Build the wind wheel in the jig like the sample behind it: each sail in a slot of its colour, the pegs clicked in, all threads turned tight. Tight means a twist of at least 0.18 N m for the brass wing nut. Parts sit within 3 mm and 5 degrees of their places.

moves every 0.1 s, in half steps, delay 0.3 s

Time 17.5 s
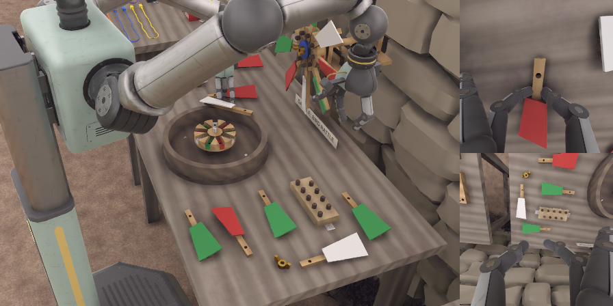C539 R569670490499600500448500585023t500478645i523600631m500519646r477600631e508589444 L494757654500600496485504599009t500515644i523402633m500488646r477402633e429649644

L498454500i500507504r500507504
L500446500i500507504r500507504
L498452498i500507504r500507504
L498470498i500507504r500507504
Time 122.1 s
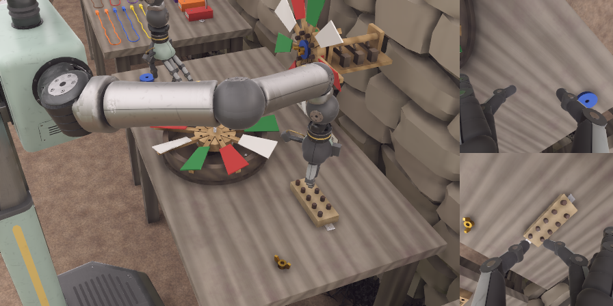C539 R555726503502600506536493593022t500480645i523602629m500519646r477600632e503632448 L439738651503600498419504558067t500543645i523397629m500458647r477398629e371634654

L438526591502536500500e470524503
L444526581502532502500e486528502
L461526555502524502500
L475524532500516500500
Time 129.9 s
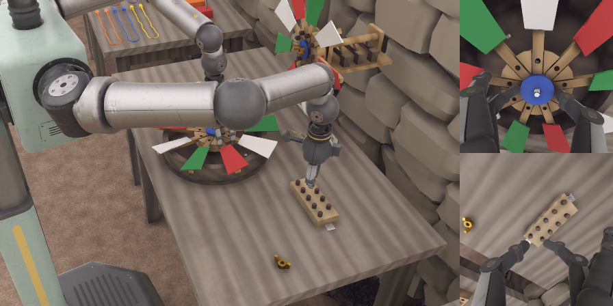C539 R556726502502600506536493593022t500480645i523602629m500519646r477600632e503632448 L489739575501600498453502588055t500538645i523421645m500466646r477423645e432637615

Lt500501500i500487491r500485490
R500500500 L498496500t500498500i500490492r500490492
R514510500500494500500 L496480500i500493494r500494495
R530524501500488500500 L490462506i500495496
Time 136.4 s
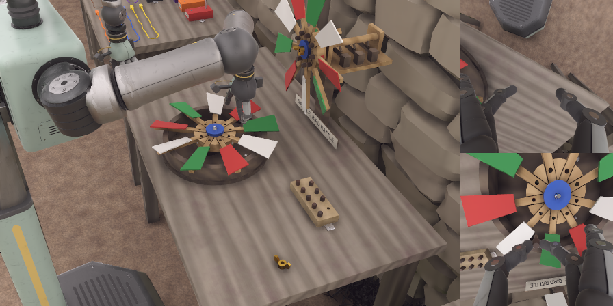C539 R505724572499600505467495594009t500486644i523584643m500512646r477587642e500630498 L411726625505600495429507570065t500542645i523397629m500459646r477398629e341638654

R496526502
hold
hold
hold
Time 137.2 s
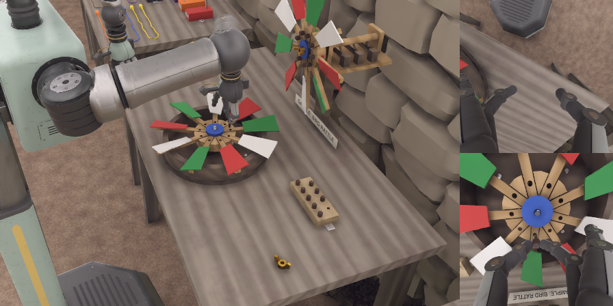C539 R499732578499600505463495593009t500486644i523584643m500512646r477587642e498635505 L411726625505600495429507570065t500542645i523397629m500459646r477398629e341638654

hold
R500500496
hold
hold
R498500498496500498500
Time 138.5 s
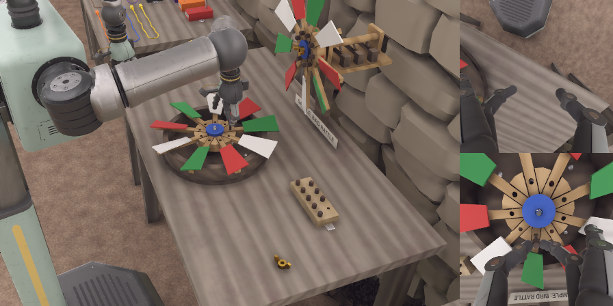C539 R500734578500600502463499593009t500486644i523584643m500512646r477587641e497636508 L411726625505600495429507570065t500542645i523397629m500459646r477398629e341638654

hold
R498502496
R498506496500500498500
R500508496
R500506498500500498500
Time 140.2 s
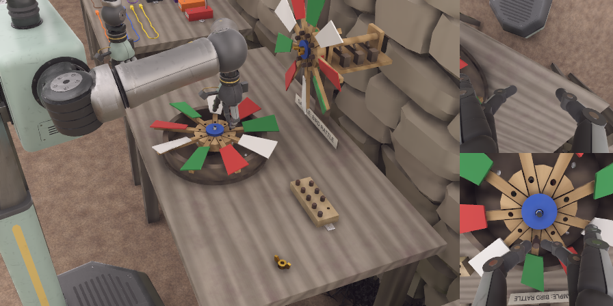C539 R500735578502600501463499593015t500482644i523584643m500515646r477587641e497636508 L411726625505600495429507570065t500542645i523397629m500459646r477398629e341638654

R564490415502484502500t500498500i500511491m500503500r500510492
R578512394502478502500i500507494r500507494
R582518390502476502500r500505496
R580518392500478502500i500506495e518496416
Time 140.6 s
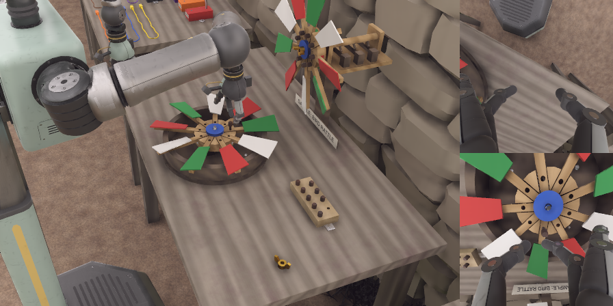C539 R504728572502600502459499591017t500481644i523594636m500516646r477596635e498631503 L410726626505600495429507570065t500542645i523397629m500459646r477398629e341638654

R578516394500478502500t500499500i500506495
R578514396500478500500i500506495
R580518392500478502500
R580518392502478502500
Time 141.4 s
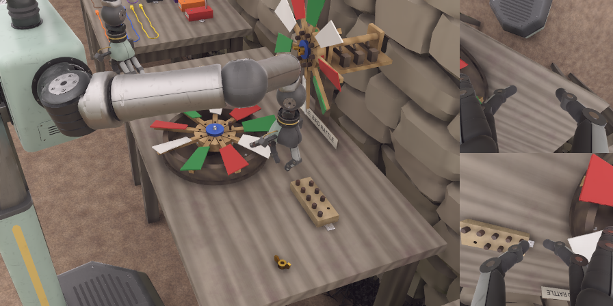C539 R540736526497600505431495572022t500479645i523602630m500519646r477602630e506632467 L411726625505600495429507570065t500542645i523397629m500459646r477398629e341638654

R568516407500480502500e504534496
R549520431500486502500
R529522459500490500500
R512510484r500500499
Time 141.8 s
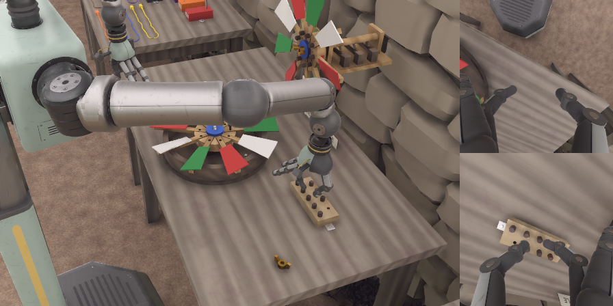C539 R559741501494600505419493558022t500479645i523602629m500519646r477602630e506640458 L411726625505600495429507570065t500542645i523397629m500459646r477398629e341638654

R500502496
Rr500501499
hold
Rr500503498
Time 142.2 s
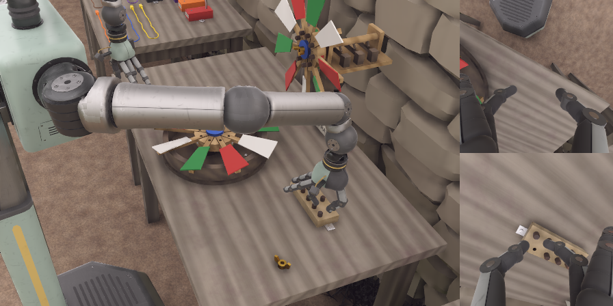C539 R563744496494600504417492555022t500479645i523602629m500519646r477600631e507643459 L411726625505600495429507570065t500542645i523397629m500459646r477398629e341638654

Rr500503497
R496500500r500502498
hold
hold
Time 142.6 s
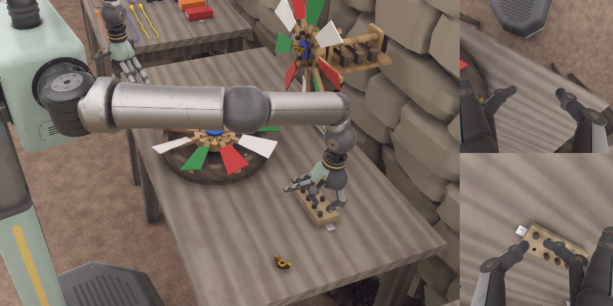C539 R563744496494600504417493555022t500479645i523602629m500519646r477601630e507642459 L411726625505600495429507570065t500542645i523397629m500459646r477398629e341638654

hold
R498516500
R498532500t500501500m500499500
R498534500t500504500m500496500
R498524498
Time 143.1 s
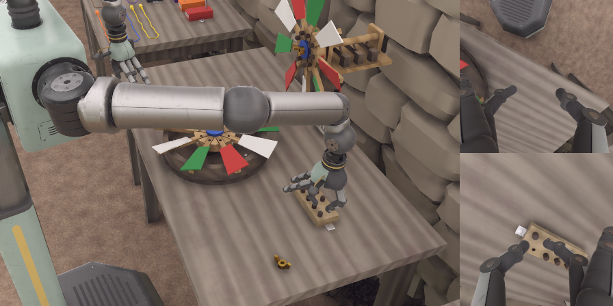C539 R563744496494600504417493555022t500479645i523602629m500519646r477603629e507643459 L411726625505600495429507570065t500542645i523397629m500459646r477398629e341638654

R496512498t500504500m500496500
Rt500504500m500496500
Rt500504500m500496500
Rt500504500m500496500
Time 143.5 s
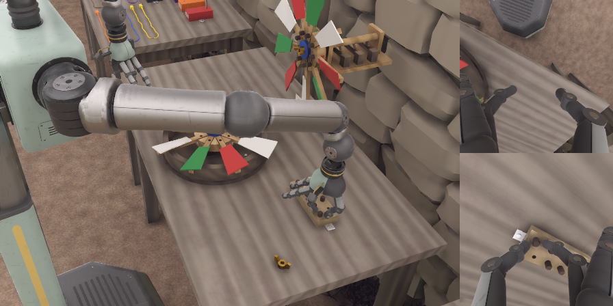C539 R563751496494600504417493555017t500482644i523602629m500516646r477603629e507647460 L411726625505600495429507570065t500542645i523397629m500459646r477398629e341638654

Rt500501500m500498499
Rt500503498i500498501m500493497r500497503
Rt500506497i500495504m500488495r500494505
Rt500507497i500494505r500494505
R498498500t500508497i500494505r500494505
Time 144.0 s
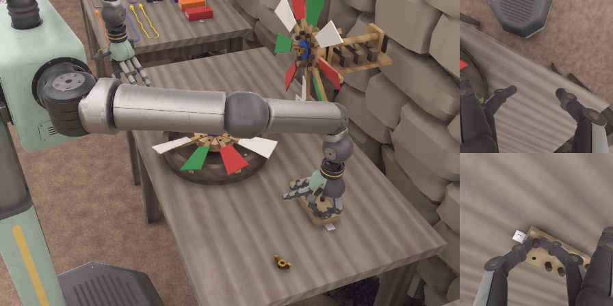C539 R563751496494600504417493555011t500485645i523602630m500513646r477603629e507647460 L411726625505600495429507570065t500542645i523397629m500459646r477398629e341638654

R498482500i500494505r500494505
R498464498i500493505r500494505e500490496
R498448498i500493504r500494504e498484494
R492442504i500494504
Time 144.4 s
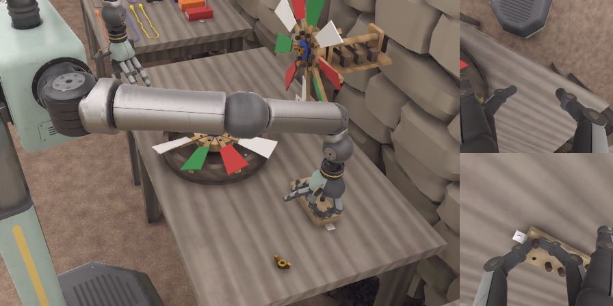C539 R563751496494600504417493555009t500485644i523595635m500512646r477596635e507646460 L411726625505600495429507570065t500542645i523397629m500459646r477398629e341638654

R465452537498500500500i500494504r500497502
R435466573i500493504r500496502e498472502
R418476592i500497502r500496502
R414478596500498500500
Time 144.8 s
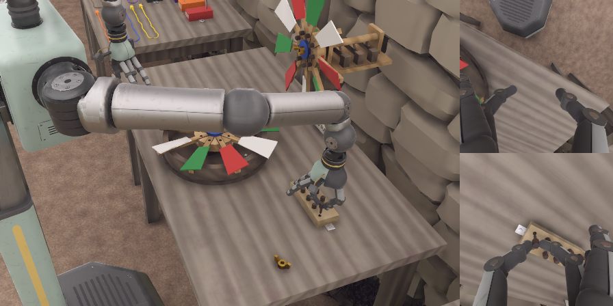C539 R562742496494600504417493555009t500485644i523588640m500512646r477589640e506642457 L411726625505600495429507570065t500542645i523397629m500459646r477398629e341638654

R414480596500498500500i500499500r500496502
R416482594i500500499r500495502
R416482592500500500500e503492554
R416482594500498498500i500497501r500496502e501488562
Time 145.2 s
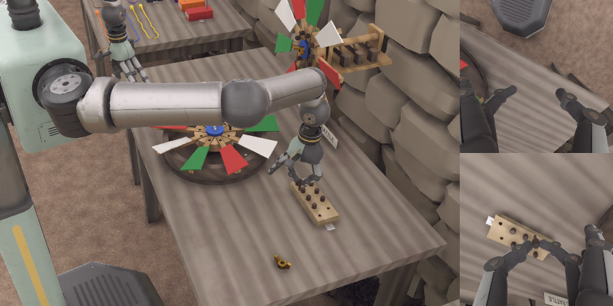C539 R547736515495600503416494554009t500485644i523584643m500512646r477585642e506638458 L411726625505600495429507570065t500542645i523397629m500459646r477398629e341638654

R416482594i500495502r500497501e497482570
R416482592e492484578
R416480594500500500500e486474586
R418482592500498500500e482476588
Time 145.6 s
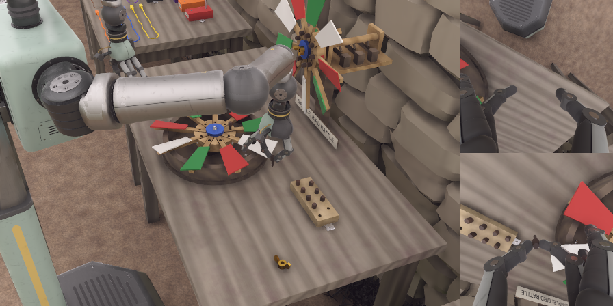C539 R526732538496600502416495554009t500485644i523582643m500512646r477579644e506635472 L411726625505600495429507570065t500542645i523397629m500459646r477398629e341638654

R420488586e480492586
R426498581e478504582
R447514555500500500500e483514562
R471524529
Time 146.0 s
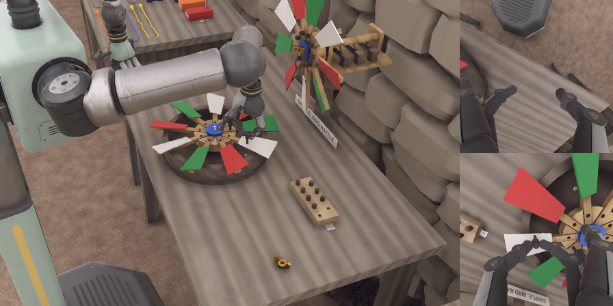C539 R508728559497600502415496553009t500485644i523578644m500512646r477577645e503630490 L411726625505600495429507570065t500542645i523397629m500459646r477398629e341638654

R490518508
hold
R500500496
hold
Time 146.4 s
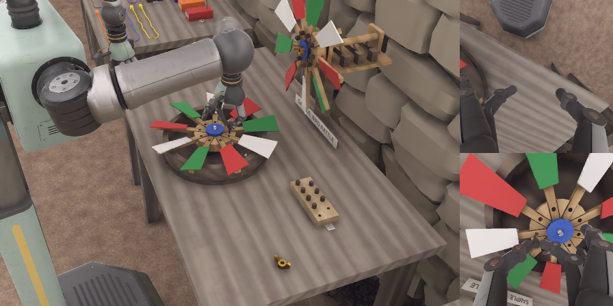C539 R498731570497600501415496553009t500485644i523578644m500512646r477577645e500633499 L410727625505600495429507570065t500542645i523397629m500459646r477398629e341638654

hold
R500500496502500504500
R500504496504500506500
R500506494504500504500
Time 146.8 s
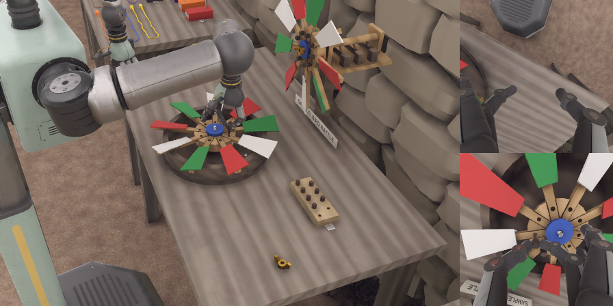C539 R498732570497600502415496553009t500485644i523578644m500512646r477577645e500633499 L411726625505600495429507570065t500542645i523397629m500459646r477398629e341638654

R500506496
R498506498
R498504498
R498502498
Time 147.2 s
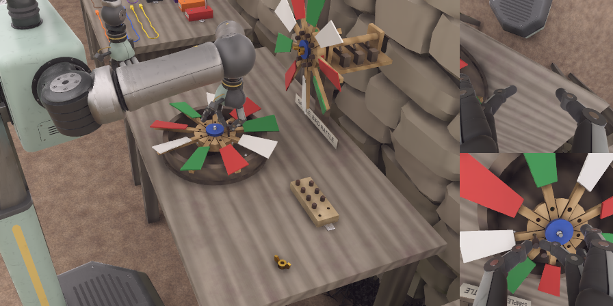C539 R498733569494600503415493553009t500485644i523578644m500512646r477577645e501634498 L411726625505600495429507570065t500542645i523397629m500459646r477398629e341638654

hold
hold
hold
hold
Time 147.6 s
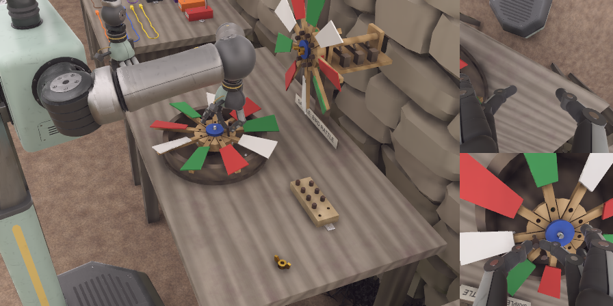C539 R498734570494600504415493553009t500485644i523578644m500512646r477577645e501635498 L411726625505600495429507570065t500542645i523397629m500459646r477398629e341638654

hold
R500498496
hold
R500498496
R500498496
hold
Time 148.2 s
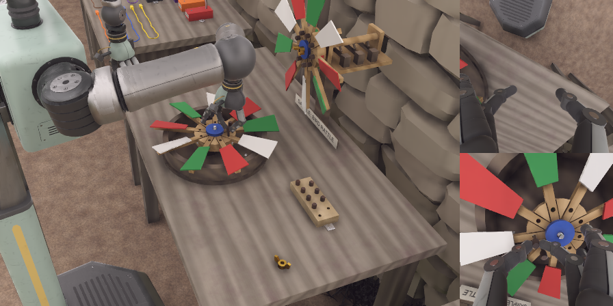C539 R498734569494600504415493553009t500485644i523578644m500512646r477577645e501635498 L411726625505600495429507570065t500542645i523397629m500459646r477398629e341638654

hold
R498502498502500500500
R498506498502500498500
R500506496502500498500
R500504496
hold
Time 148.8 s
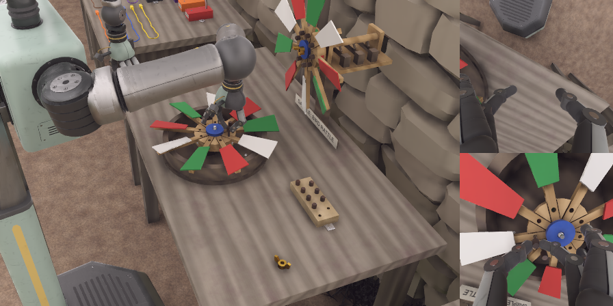C539 R498735569494600504415492553009t500485644i523578644m500512646r477577645e501636497 L411726625505600495429507570065t500542645i523397629m500459646r477398629e341638654

R498502498t500505498m500492497
R498500498t500502499m500497499
Rt500499500m500501500
R500498496
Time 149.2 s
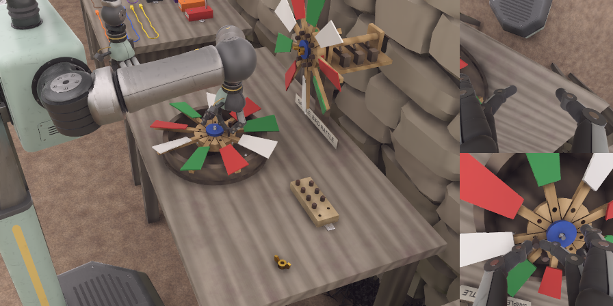C539 R498735569494600505415493553009t500485644i523578644m500512646r477577645e502636497 L411726625505600495429507570065t500542645i523397629m500459646r477398629e341638654

Rt500499500m500501500
Rt500499500
Rt500498500i500502499m500502500r500502499
R498494498
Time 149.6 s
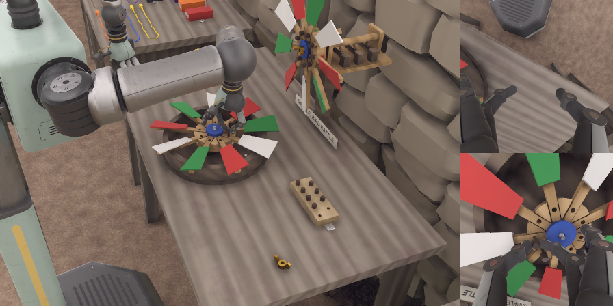C539 R498735569494600505415493553012t500484644i523578644m500514646r477577645e502636497 L411726625505600495429507570065t500542645i523397629m500459646r477398629e341638654

R498470498i500504498r500504498
R504448490i500513493m500502500r500512494
R537464457500498500500i500516491r500514492
R572494421t500498500i500515490m500503500r500516490
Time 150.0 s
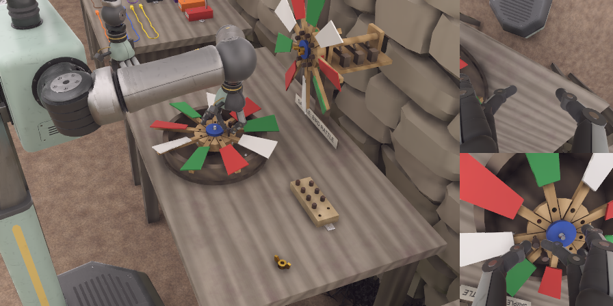C539 R498734569494600505415493553015t500482644i523580644m500515646r477579644e502636497 L411726625505600495429507570065t500542645i523397629m500459646r477398629e341638654

R590514402500498500500t500497500i500511492r500513491e518500424
R590520400e513502426
R590520402500498500500i500504497r500504496e509506434
R588520404m500501500r500502498e505506444
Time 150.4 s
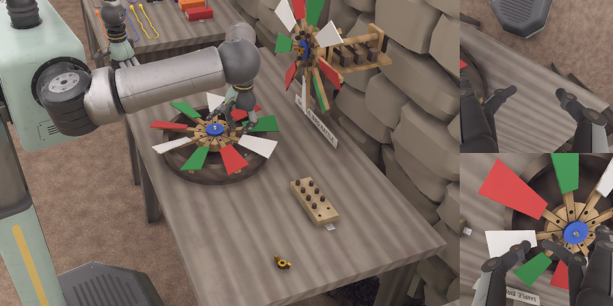C539 R511730556494600505415493551019t500481644i523598633m500518646r477598633e505632483 L411726625505600495429507570065t500542645i523397629m500459646r477398629e341638654

R590520400498498500500i500501499r500502498
R588520402r500503498
R590520400500498500500r500504496
R588520402500498500500r500502498
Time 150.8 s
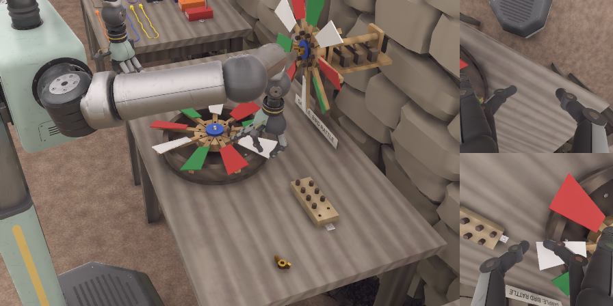C539 R531735535494600504414492550022t500479644i523602630m500519646r477600632e506633469 L411726625505600495429507570065t500542645i523397629m500459646r477398629e341638654

R586520406498498498500
R580522412498498498500
R557522435
R531522463i500502498
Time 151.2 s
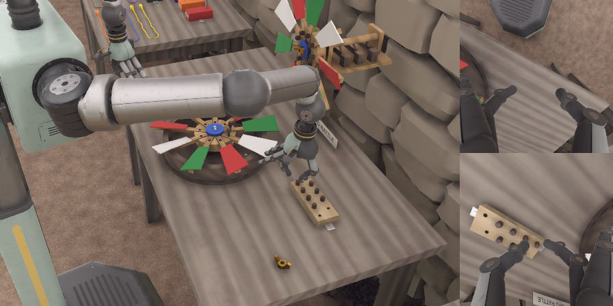C539 R548739516493600504413492549022t500479644i523601630m500519646r477603629e506636463 L411726625505600495429507570065t500542645i523397629m500459646r477398629e341638654

R512514482
hold
R498498500
hold
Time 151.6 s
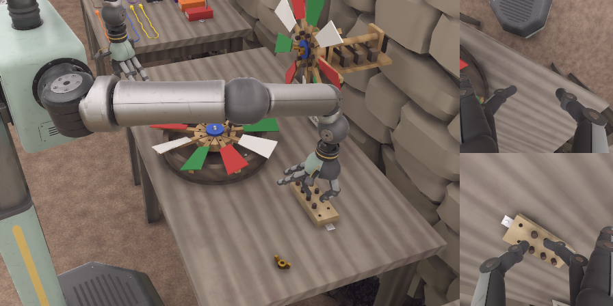C539 R560744504493600504413492548022t500479644i523601631m500519646r477603629e507641463 L411726625505600495429507570065t500542645i523397629m500459646r477398629e341638654

R498500500
R498516498
R496532498i500502498m500499500e502534508
R496532500t500504500m500496500
R498526498
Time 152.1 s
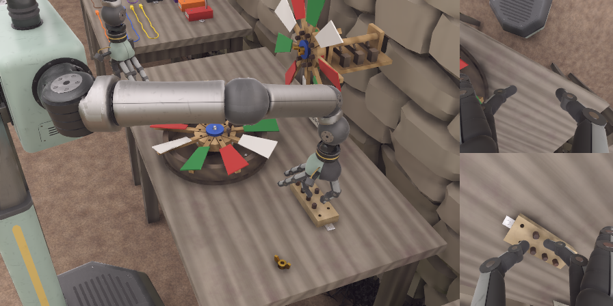C539 R560744504494600504413493548022t500479644i523601631m500519646r477603629e507641463 L411726625505600495429507570065t500542645i523397629m500459646r477398629e341638654

R498512498i500502498m500496500
Rt500503500m500496500
Rt500503501m500496500
Rt500503501m500496500
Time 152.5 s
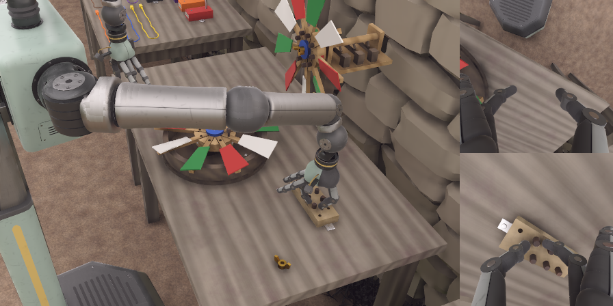C539 R560751504494600504413493549016t500482644i523600631m500516646r477603629e507647464 L411726625505600495429507570065t500542645i523397629m500459646r477398629e341638654

Rt500504500m500500501
Rt500502499i500502498m500496498r500499501
Rt500504498i500499500m500490496r500495504
Rt500507497i500496503m500486494r500494505
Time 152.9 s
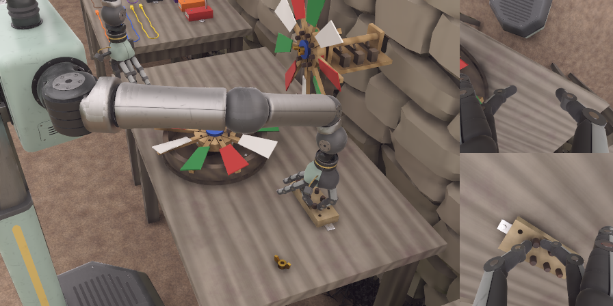C539 R560751504494600504413493549011t500484645i523600632m500514647r477603629e507646464 L411726625505600495429507570065t500542645i523397629m500459646r477398629e341638654

Ri500495504r500494505
Rt500508497i500496503r500494505
R498500500i500497502r500494505
Ri500498501r500493505
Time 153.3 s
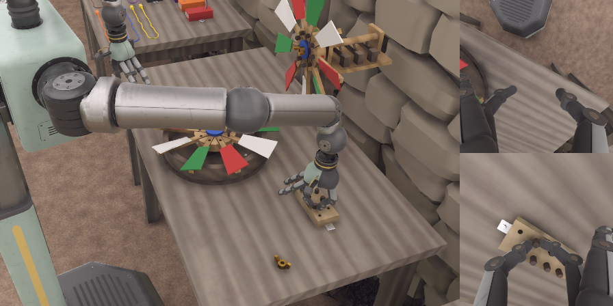C539 R560751504494600504413493549009t500485645i523596635m500512646r477599632e507647464 L411726625505600495429507570065t500542645i523397629m500459646r477398629e341638654

R496500500i500499500r500493504
hold
Rr500495503
Rr500493504
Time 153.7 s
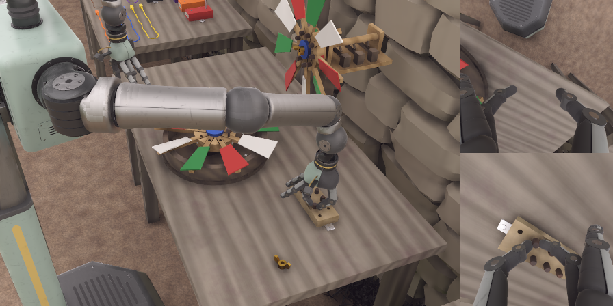C539 R560751504494600504413493549009t500485644i523587641m500512646r477591639e507647464 L411726625505600495429507570065t500542645i523397629m500459646r477398629e341638654

R498490498
R498474498
R498456498
R498442498
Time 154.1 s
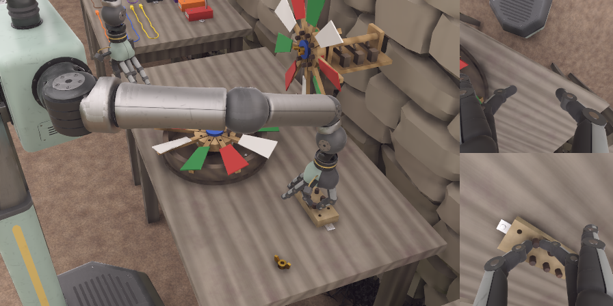C539 R560751504494600503413493548009t500485644i523584643m500512646r477583643e507646464 L411726625505600495429507570065t500542645i523397629m500459646r477398629e341638654

R482442522500498500500
R451448561
R428456589498496500500
R420460598
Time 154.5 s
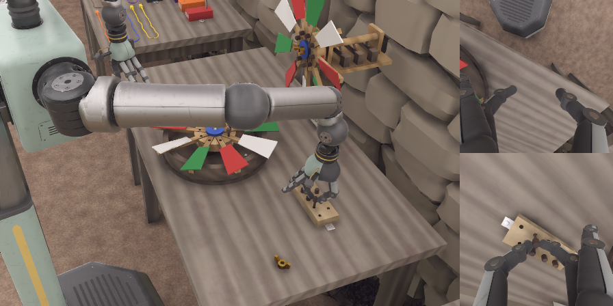C539 R559741504494600504413493548009t500485644i523584643m500512646r477581644e507640461 L411726625505600495429507570065t500542645i523397629m500459646r477398629e341638654

R420462600500496500500e499480544
R420464598500496500500e497476550
R418464600500496500500e495478560
R418464600500496500500e491470570
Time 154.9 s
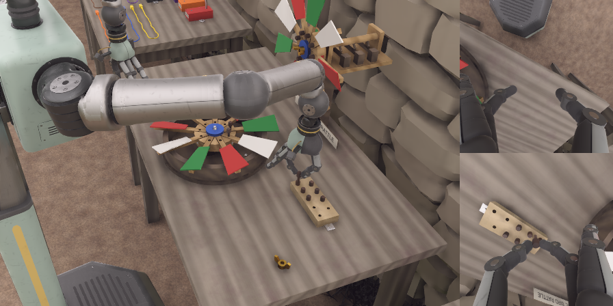C539 R546733521494600503412494546009t500485644i523584643m500512646r477581644e506636464 L411726625505600495429507570065t500542645i523397629m500459646r477398629e341638654

R420464598500496500500e486468576
R420464598500496500500e482474580
R418464600502496502500e474468586
R420464598502496500500e468470587
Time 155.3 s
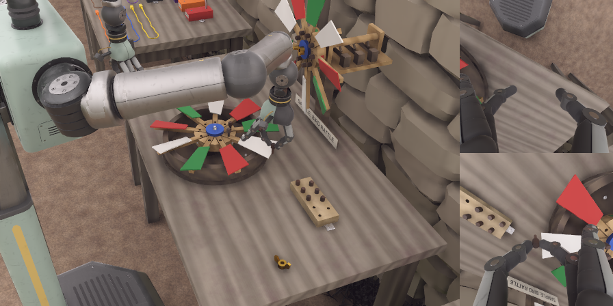C539 R527725545495600502410495544009t500485644i523584643m500512646r477581644e504628480 L411726625505600495429507570065t500542645i523397629m500459646r477398629e341638654

R422468596500496500500e464482591
R418478598500496500500
R430510585500496500500
R449558561
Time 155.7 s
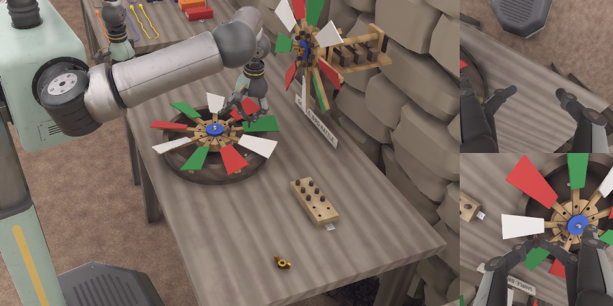C539 R509717568495600502409495541009t500485644i523584643m500512646r477581644e498623499 L411726625505600495429507570065t500542645i523397629m500459646r477398629e341638654

R469580535
R488570512
R498544500
R498518496
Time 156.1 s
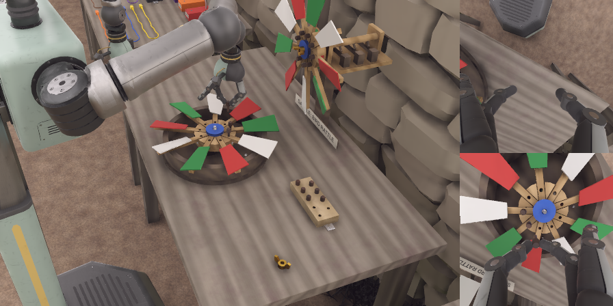C539 R496724585495600501408495539009t500485644i523584643m500512646r477581644e492630514 L410726625505600495429507570065t500542645i523397629m500459646r477398629e341638654

hold
hold
hold
hold
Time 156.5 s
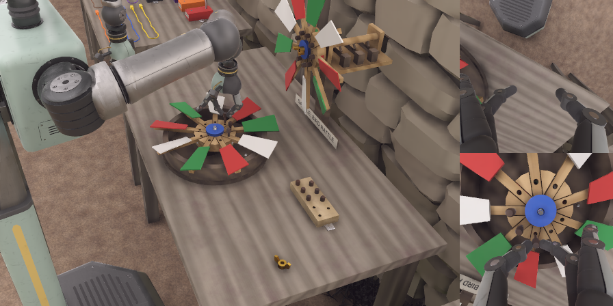C539 R495732586495600501408495539009t500485644i523584643m500512646r477581644e492633515 L411726625505600495429507570065t500542645i523397629m500459646r477398629e341638654

R502498496
hold
R500496496
R500498496
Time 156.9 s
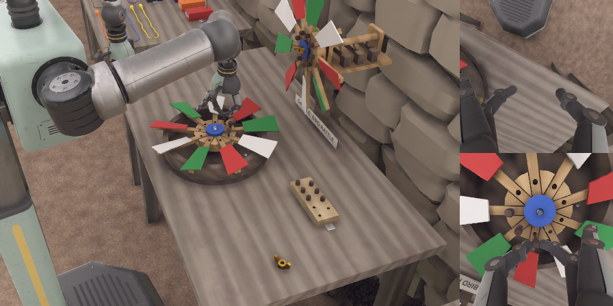C539 R495732586495600501408495539009t500485644i523584643m500512646r477581644e492633515 L411726625505600495429507570065t500542645i523397629m500459646r477398629e341638654

R500498496
hold
hold
R498500496
